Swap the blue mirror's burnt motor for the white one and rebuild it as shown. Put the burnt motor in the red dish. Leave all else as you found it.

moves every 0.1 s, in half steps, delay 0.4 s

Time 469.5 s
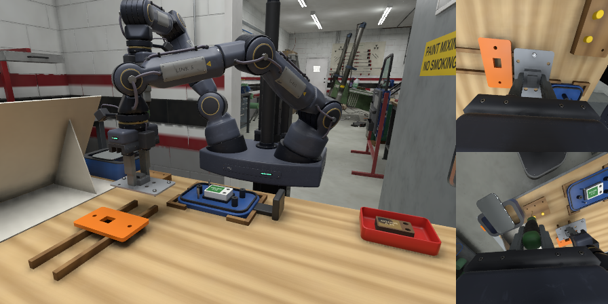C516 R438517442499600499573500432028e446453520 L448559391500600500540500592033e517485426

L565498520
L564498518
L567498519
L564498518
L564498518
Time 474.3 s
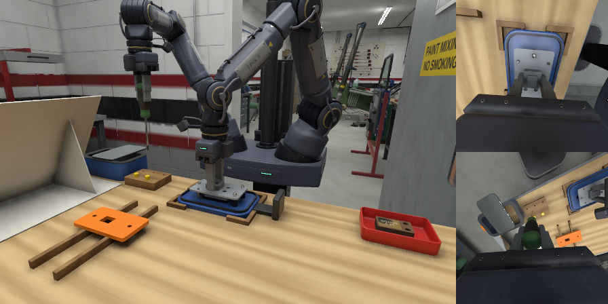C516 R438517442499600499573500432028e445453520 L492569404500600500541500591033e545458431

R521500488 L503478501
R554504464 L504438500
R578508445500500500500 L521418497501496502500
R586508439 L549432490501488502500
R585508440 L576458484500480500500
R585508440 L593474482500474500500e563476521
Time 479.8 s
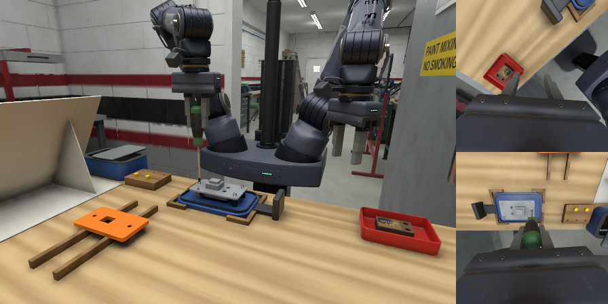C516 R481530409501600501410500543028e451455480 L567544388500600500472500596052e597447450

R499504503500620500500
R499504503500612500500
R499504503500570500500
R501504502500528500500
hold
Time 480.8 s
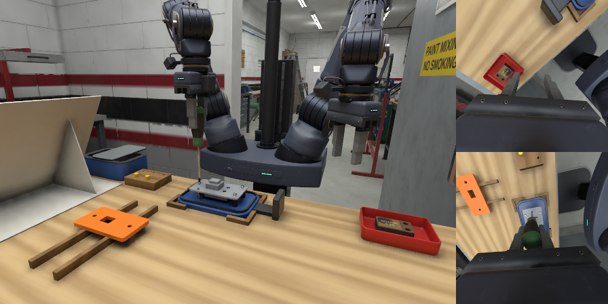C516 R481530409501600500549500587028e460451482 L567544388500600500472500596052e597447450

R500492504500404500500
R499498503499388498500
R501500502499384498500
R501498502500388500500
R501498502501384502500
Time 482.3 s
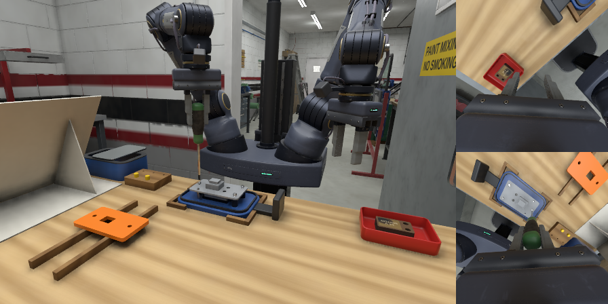C516 R481528409500600501408500462028e448457479 L567544388500600500472500596052e597447450

R499500503500384500500
R501500502500384500500
R501498502498386501500e473526486
R501498502500386500500
R499500503500384500500
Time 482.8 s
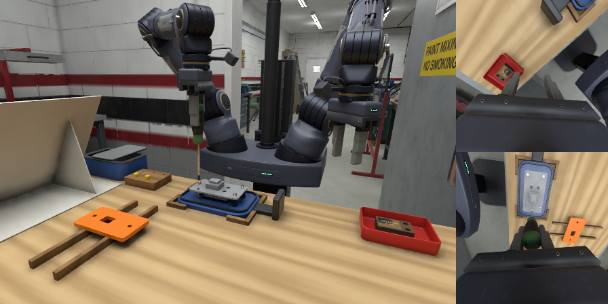C516 R481528409499600501489501401028e442462476 L567544388500600500472500596052e597447450

R501502502500394500500
R501508502500438500500
R501512502500494500500
R502510504500552500500e505494502
R499504503500594500500e515482508
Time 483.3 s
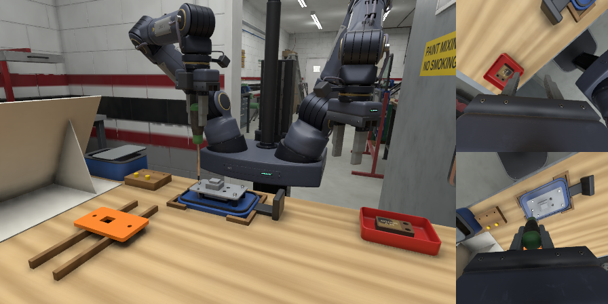C516 R481529409499600499582501442028e435468473 L567544388500600500472500596052e597447450

R499504503500614500500
R499504503500616500500
R499504503500618500500
R499504503500616500500e523482507
R501504502501618502500
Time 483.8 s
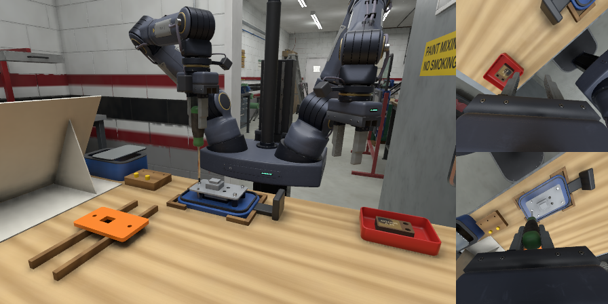C516 R481530409499600499561500421028e435468473 L567544388500600500472500596052e597446450

R501504502501618502500
R499504503500618500500
R500504504500620500500
R500504504500618500500e518486505
R499504503500620500500
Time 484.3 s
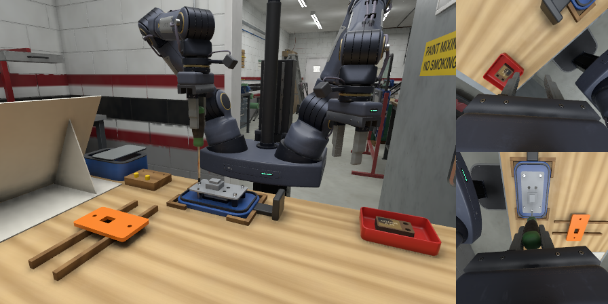C516 R481530409499600501460500409028e442462476 L567544388500600500472500596052e597447450

R499504503500620500500
R499504503500620500500
R501504502500618500500
R499504503500618500500
R499504503500616500500
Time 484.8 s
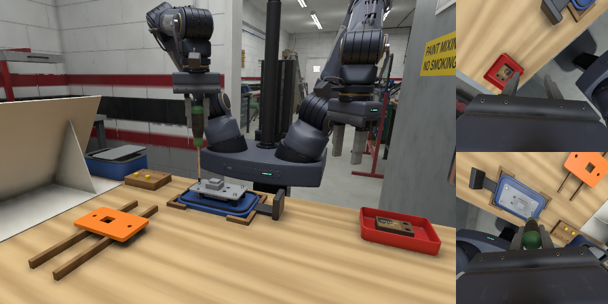C516 R481530409500600501400500493028e448457478 L567544388500600500472500596052e597447450

R499504503500620500500e515492504
R501504502500620500500
R499504503500618500500
R499504503500618500500
R499504503500610500500
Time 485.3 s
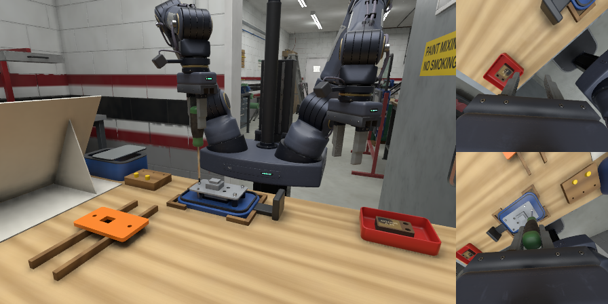C516 R481530409501600500447500585028e454453480 L567544388500600500472500596052e597447450

R501504502500572500500
hold
hold
R499504503500502500500
hold
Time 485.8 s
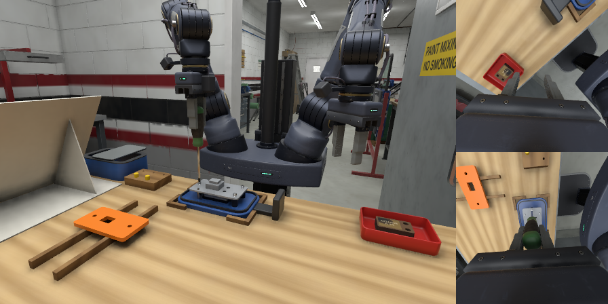C516 R481530409501600499545500589028e459451482 L567544388500600500472500596052e597447450

R499502503500500500500
R500494504500490500500
R500484504500472500500
R499484503500436500500
R501492502500404500500
R501498502500390500500e476512491
R501500502500386500500
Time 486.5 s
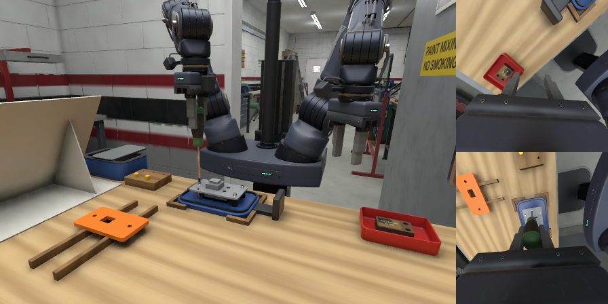C516 R481530409501600500547500589028e459451482 L567544388500600500472500596052e597447450

R499500503500386500500
R499498503500386500500
R499498503500386500500
R501500502500384500500
R501500502500386500500
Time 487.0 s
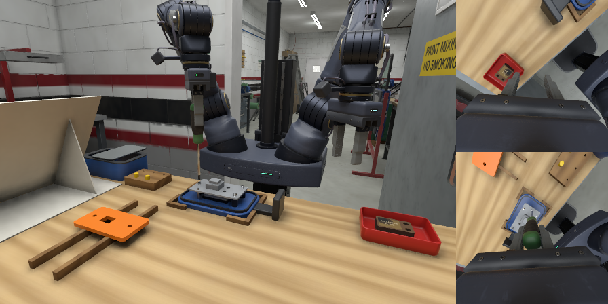C516 R481528409501600500465500594028e455453481 L567544388500600500472500596052e597447450

R499498503500384500500e475516490
R499498503500388500500
R499500503500384500500
R501500502500384500500
R501498502500388500500
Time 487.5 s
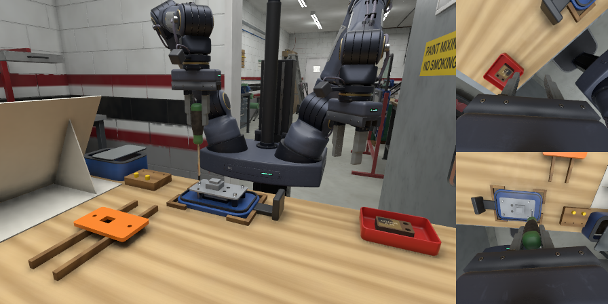C516 R481528409500600501401500514028e451455479 L567544388500600500472500596052e597447450

R499498503500386500500e475520490
R499500503500384500500
R499500503500386500500
R502500504500386500500
R501498502500384500500e473526486
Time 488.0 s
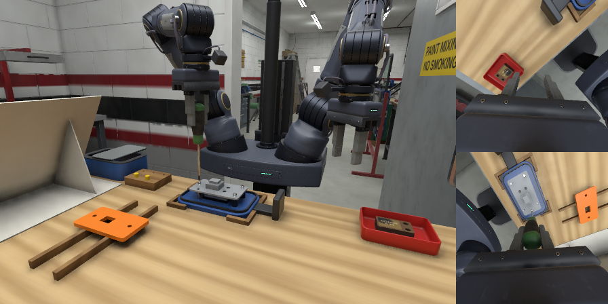C516 R481528409499600501439500421028e445459477 L567544388500600500472500596052e597447450

R501498502500386500500
R501500502500386500500
R501502502500394500500
R501508502500440500500
R499514503500494500500
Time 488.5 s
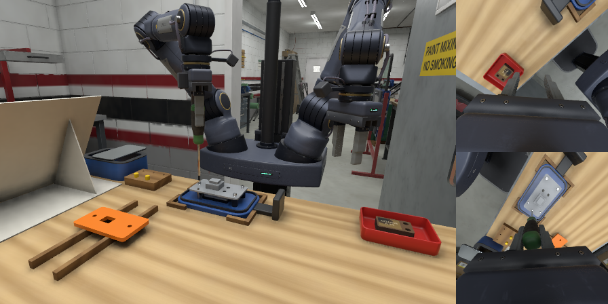C516 R481529409499600500542501409028e438465474 L567544388500600500472500596052e597446450

R500510504500552500500e504496503
R499504503500594500500
R499504503500612500500
R499504503500616500500
R501504502501618502500
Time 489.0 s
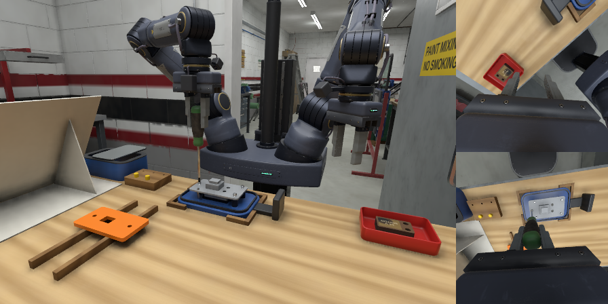C516 R481530409499600499589500454028e434470472 L567544388500600500472500596052e597446450

R501504502501618502500e522482505
R499504503500616500500
R499504503500618500500
R500504504500620500500
R500504504500616500500
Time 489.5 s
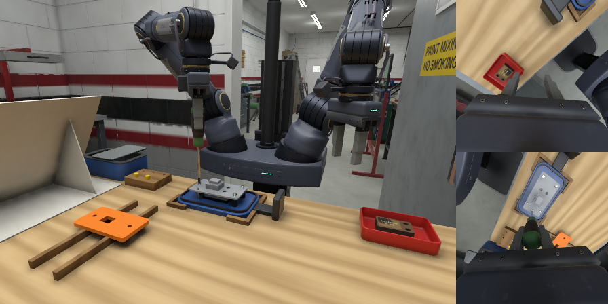C516 R481530409499600500511500401028e440463475 L567544389500600500472500596052e597447450

R499504503500618500500
R501504502500618500500e519490502
R501504502500618500500
R499504503500620500500
R499504503500618500500
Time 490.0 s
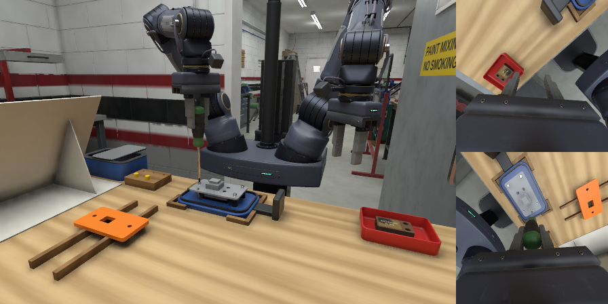C516 R481530409500600501418500443028e446458478 L567544388500600500472500596052e597447450

R499504503500620500500
R499504503500618500500
R499504503500616500500
R499504503500620500500e514492502
R501504502500618500500
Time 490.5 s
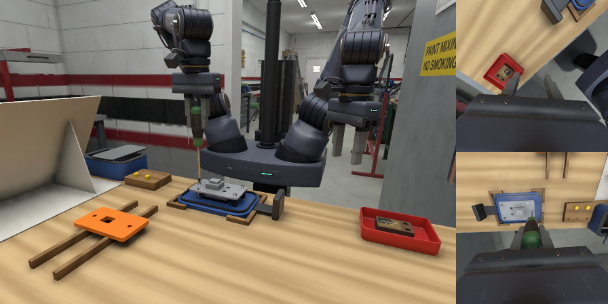C516 R481530409501600501411500546028e452455480 L567544388500600500472500596052e597447450

R499504503500618500500
R499504503500610500500
R499504503500568500500
R501504502500526500500
hold
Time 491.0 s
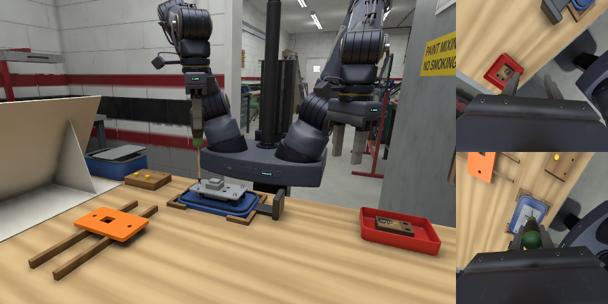C516 R481530409501600500499500600028e456452481 L567544388500600500472500596052e597447450

hold
R500494504500490500500
R500484504500472500500
R499484503500436500500
R501492502500404500500
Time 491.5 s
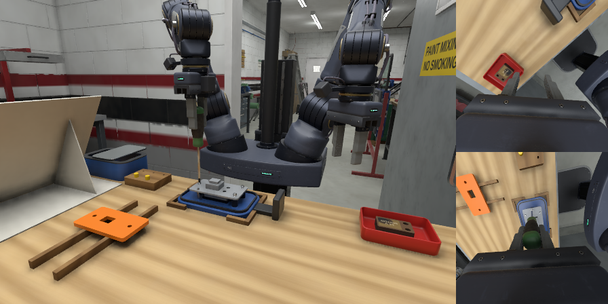C516 R481530409501600499549500587028e459451482 L567544388500600500472500596052e597447450

R501498502500388500500
R501500502500384500500e476512491
R499500503500386500500
R499500503500388500500
R501498502500388500500
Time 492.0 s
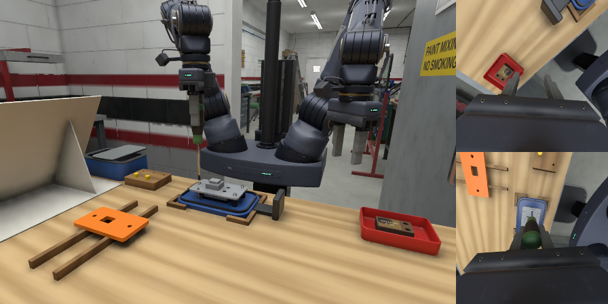C516 R481528409501600500507500600028e458451482 L567544388500600500472500596052e597447450

R501498502500384500500
R499500503500386500500
R499500503500388500500
R499498503500388500500e475518490
R499498503500386500500
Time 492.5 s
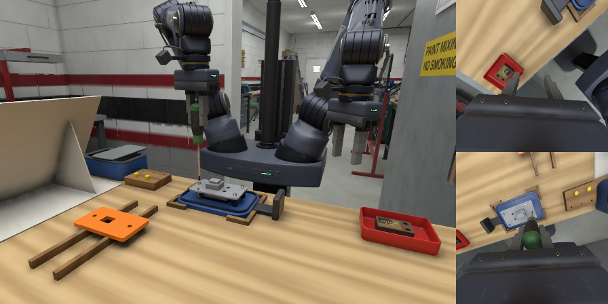C516 R481528409501600501416500554028e452454480 L567544388500600500472500596052e597447450

R499500503500386500500
R502500504500384500500
R502500504500386500500
R501500502500386500500e474522488
R498498501500386500500
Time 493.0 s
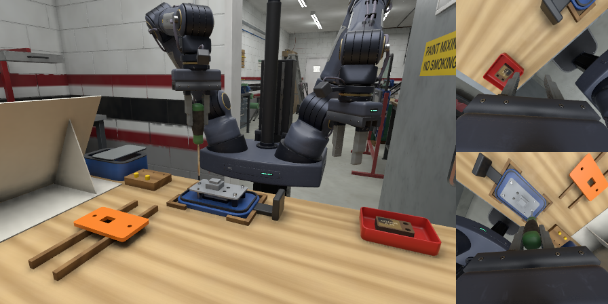C516 R481529409500600501412500453028e447458478 L567544388500600500472500596052e597447450

R499498503500386500500
R501498502500386500500
R501500502500386500500
R501500502500384500500e471530485
R501500502500394500500
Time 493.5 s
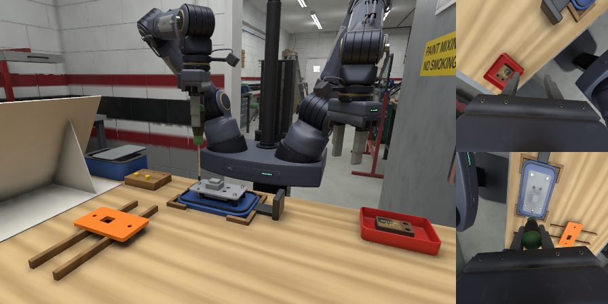C516 R481529409499600501500501400028e441463475 L567544388500600500472500596052e597447450

R499508503500440500500
R499514503500496500500
R502510504500552500500
R499506503500594500500
R499504503500614500500e523478511
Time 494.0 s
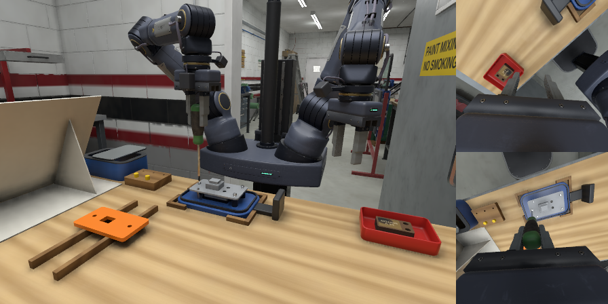C516 R481529409499600500587501451028e435469472 L567544388500600500472500596052e597446450

R499504503500618500500
R499504503501616502500
R501504502501618502500
R499504503501620502500
R500504504500618500500e519484507
